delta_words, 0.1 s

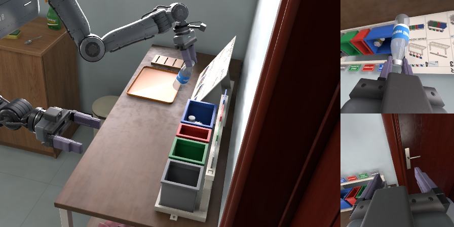R -162 629 733, 96 4 -28, -28 0 -96, 94. L 150 718 1341, 35 91 -23, 55 0 84, 29. Base. Camera 1797, 5 59 80, 100 -9 0

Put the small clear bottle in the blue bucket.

R right 0 L right 27 up 27 near 49 tipnear 5 ccw 11 tipright 9 close 6 B500500500
